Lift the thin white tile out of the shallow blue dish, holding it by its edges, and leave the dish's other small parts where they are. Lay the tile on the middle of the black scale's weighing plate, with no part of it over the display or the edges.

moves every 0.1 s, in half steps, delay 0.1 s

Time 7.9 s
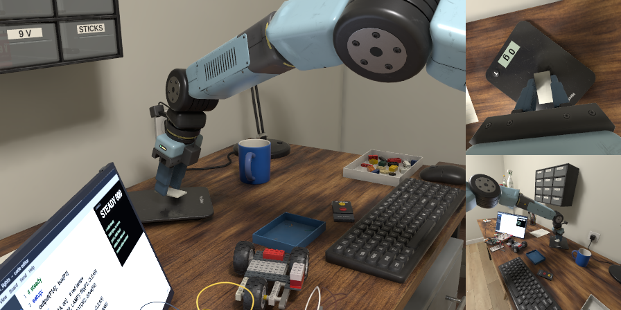C517 R462594503470593521557500582031e548506411

hold
hold
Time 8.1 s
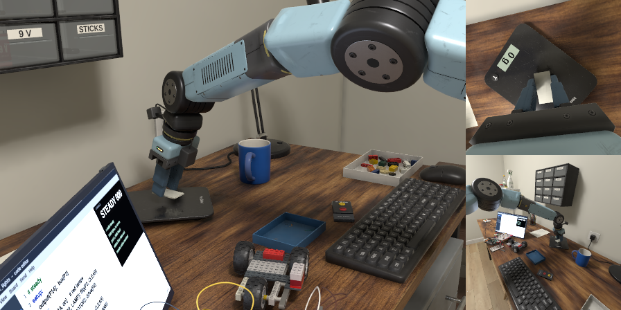C517 R461595504471593521557500582031e548508412

R500496500
hold
hold
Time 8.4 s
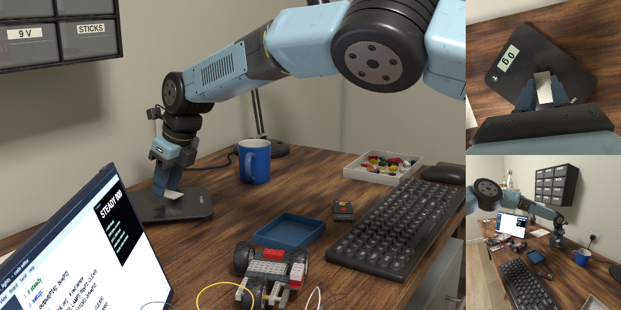C517 R461595504471593521557500582031e548508412

R501504498
R501512498
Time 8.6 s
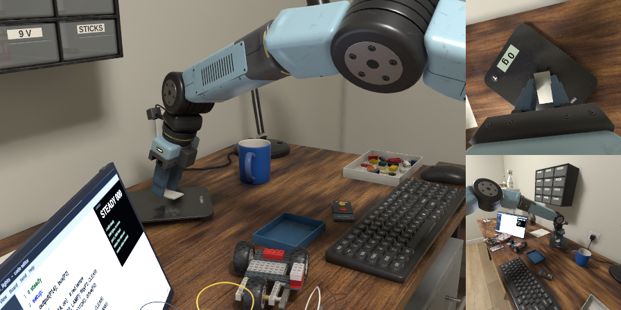C517 R461595504471593521557500582031e548508412

R498516499
R500514500
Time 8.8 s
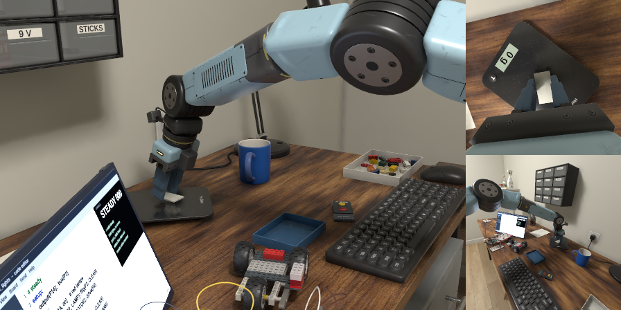C517 R461597504471593521557500582031e548509412

R500510500
R501506498
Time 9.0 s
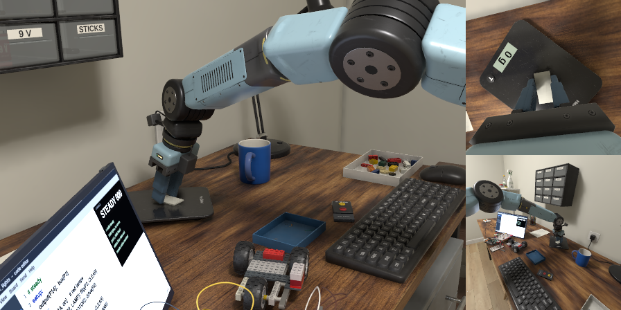C517 R461598504471593521557500582031e548510412

R501502498
hold
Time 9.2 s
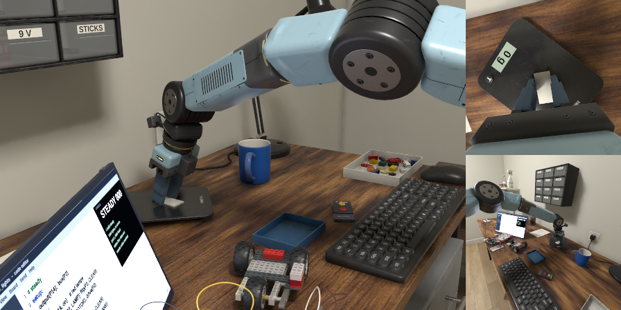C517 R461599504471593521557500582031e548510412

hold
R500498500500500500515
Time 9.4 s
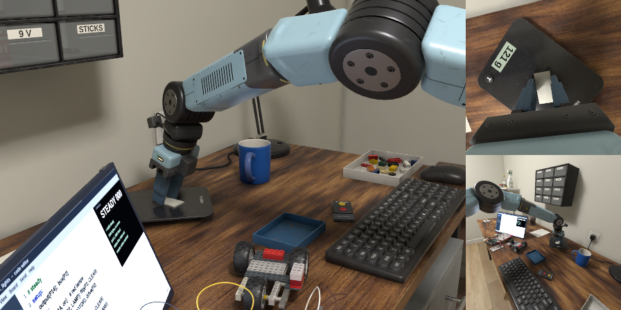C517 R461599504471593521557500582031e548510412

hold
hold
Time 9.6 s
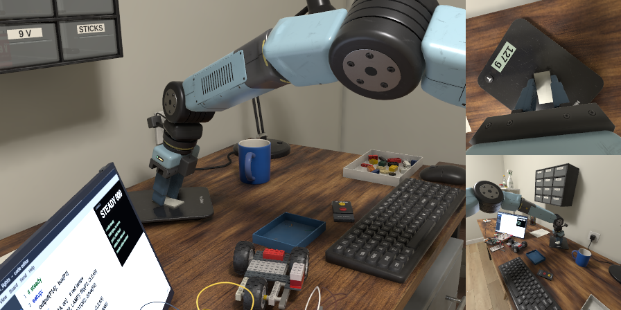C517 R461599504471593521557500582034e548511413

hold
hold
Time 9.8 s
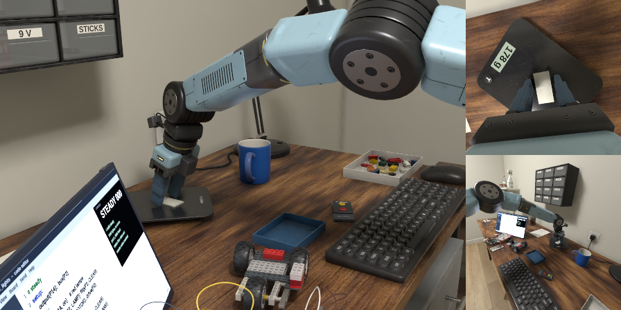C517 R461599505471593521557500582046e548511413

hold
R501490498500500500512
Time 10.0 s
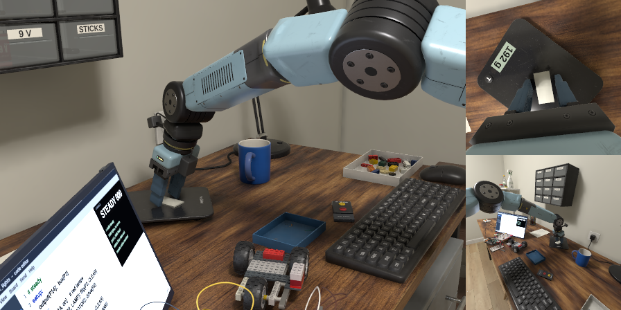C517 R461599504471593521557500582046e548511413

R501476498
R510456493500500500515e500472483
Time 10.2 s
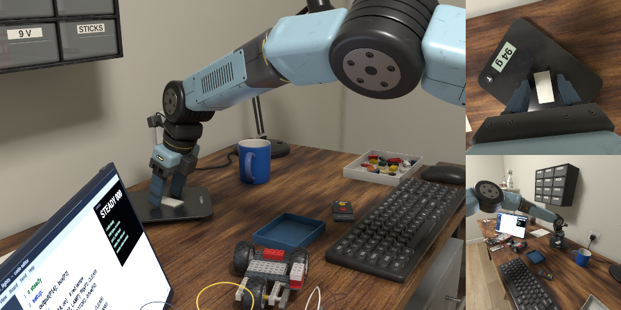C517 R461597504471593521557500582058e548509412

R526442481498500499500
R539436469500500497516
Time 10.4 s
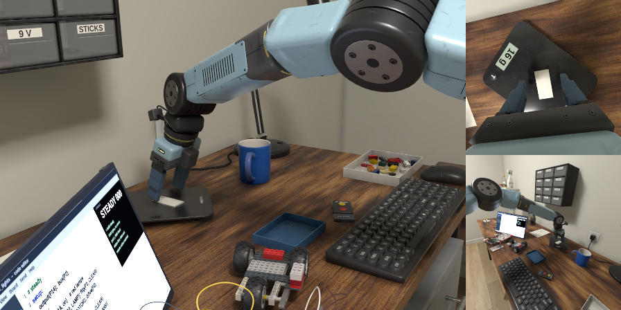C517 R463592503471594520557500582070e548504409

R550442464500500497500
R546456466500500497516
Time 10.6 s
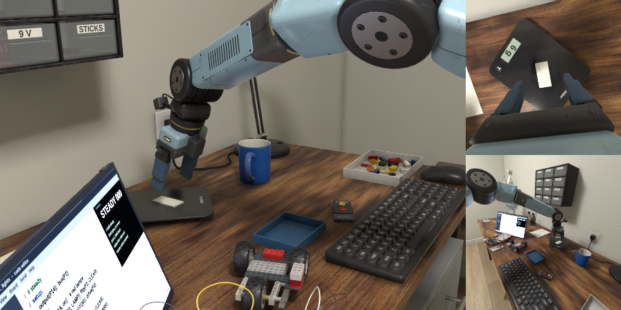C517 R467587500472594520557500582082e549500407

R536468477
R520482485498500499500
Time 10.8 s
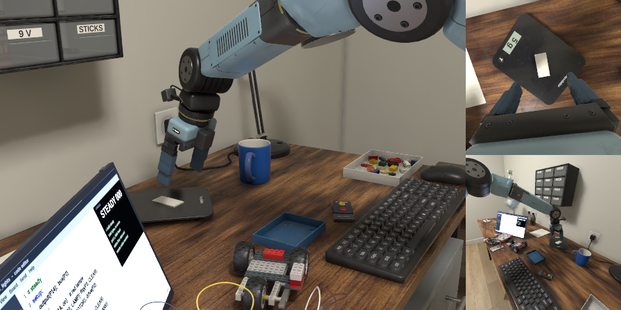C517 R471583497472594520557500582094e551492402

hold
hold
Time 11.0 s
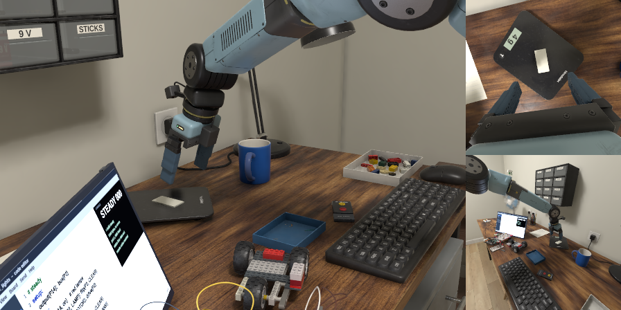C517 R473582496472594519557500582094e552489401

hold
hold
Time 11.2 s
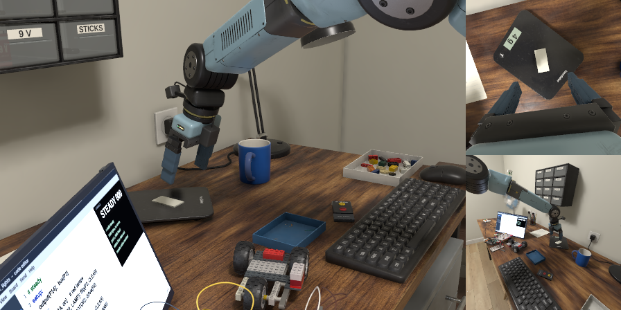C517 R473582496472594519557500582094e552488401

hold
hold
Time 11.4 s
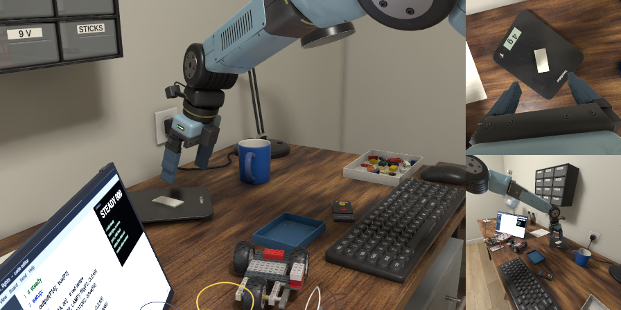C517 R473582496472594519557500582094e552488401

hold
hold
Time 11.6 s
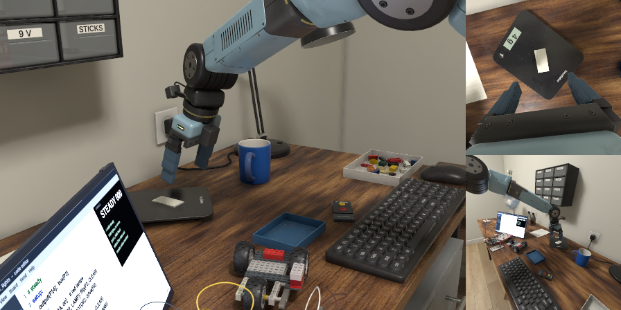C517 R473582496472594519557500582094e552488401

hold
hold
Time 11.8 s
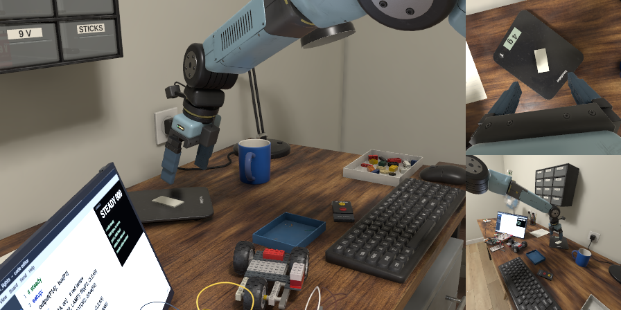C517 R473582496472594519557500582094e552489401

done
